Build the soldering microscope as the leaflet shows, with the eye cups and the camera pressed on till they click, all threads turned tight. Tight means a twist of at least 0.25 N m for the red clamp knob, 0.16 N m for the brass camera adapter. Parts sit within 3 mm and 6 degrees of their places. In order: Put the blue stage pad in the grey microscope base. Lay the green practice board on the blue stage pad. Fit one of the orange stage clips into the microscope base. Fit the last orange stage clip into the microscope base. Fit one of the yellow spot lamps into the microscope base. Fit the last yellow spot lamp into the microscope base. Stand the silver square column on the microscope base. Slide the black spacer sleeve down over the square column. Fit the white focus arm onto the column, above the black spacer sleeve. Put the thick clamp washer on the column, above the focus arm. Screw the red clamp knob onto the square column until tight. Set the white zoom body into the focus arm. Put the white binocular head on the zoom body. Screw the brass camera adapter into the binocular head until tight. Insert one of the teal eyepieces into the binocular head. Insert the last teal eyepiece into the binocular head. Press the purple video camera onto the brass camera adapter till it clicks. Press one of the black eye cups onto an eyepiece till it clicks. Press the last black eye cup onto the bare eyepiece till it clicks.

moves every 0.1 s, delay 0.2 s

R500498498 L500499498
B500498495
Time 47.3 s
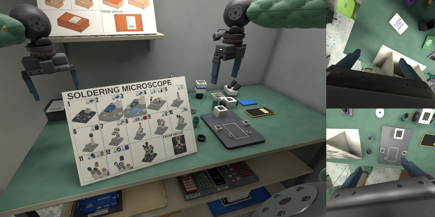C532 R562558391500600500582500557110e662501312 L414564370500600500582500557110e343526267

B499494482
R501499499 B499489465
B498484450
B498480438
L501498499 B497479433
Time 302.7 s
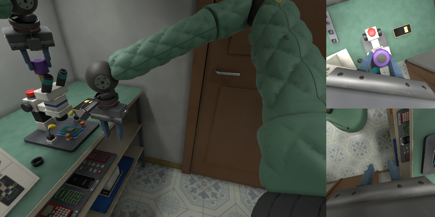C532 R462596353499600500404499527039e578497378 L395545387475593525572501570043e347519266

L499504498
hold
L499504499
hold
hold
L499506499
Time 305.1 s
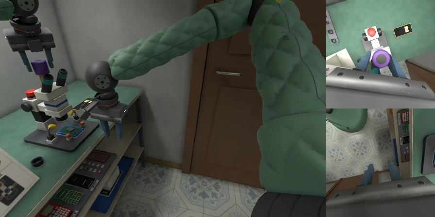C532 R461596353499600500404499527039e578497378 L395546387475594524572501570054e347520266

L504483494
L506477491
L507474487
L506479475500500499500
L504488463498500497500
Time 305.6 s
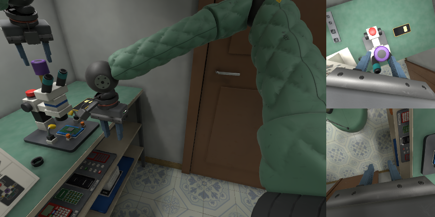C532 R462596353499600500404499527039e578497378 L397539384475594525572501569054e347517266

L501497453496500496500
L500502447494500494500e483497469
L501504443493500493500e484490462
L502503444493500493500e484497464
L502504443493500493500e482508467
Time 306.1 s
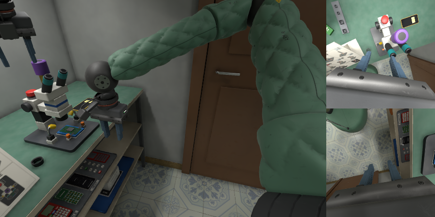C532 R462596353499600500404499527039e578497378 L399536363481596519572500569054e341514253

L501505443493500493500e482513469
L500505444493500493500e483513469
R500499499 L501505444493500493500e484513468
L501504444493500493500e486513468
L502505446493500494500e487514468
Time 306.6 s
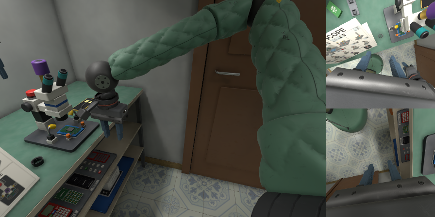C532 R462596353499600500404499527039e578497379 L399538334493599508572500569054e332515234

L501507456495500495500e490513474
L501510466496500497500
L501512480
L501511491
hold
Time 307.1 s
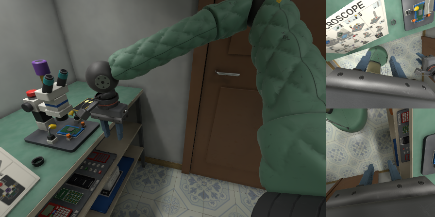C532 R462596353499600500404499527039e578497379 L400543312501600499572500569054e326520217

L501501499
hold
hold
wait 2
L502499500
hold
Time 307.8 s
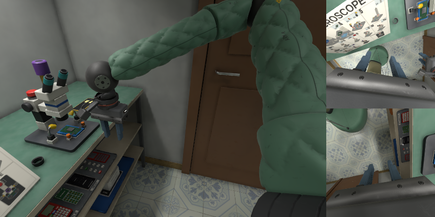C532 R462596353499600500404499527039e578497379 L400545311501600499572500569054e325522215

L502499500
hold
hold
L492497498500498500500
L482496498500496500495
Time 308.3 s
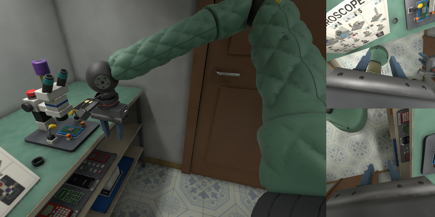C532 R462596353499600500404499527039e578497379 L400545311501600499572500569054e325522216

L469496496500494500500
L458496495500494500500e494509477
L447497495501495500500e494512473
L440500495e494515473
L437505495500501501500e494517476
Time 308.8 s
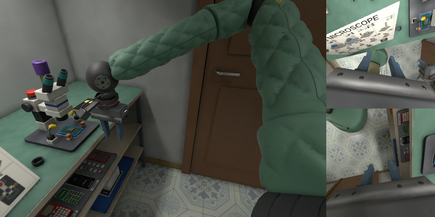C532 R462596353499600500404499527039e578497379 L385544310502600499566500575049e323524209

L439509496500505501500
L443518497500511501500
L449526496501516501500
L458538496501522501500e496524486
L467549497500527500500e496525487
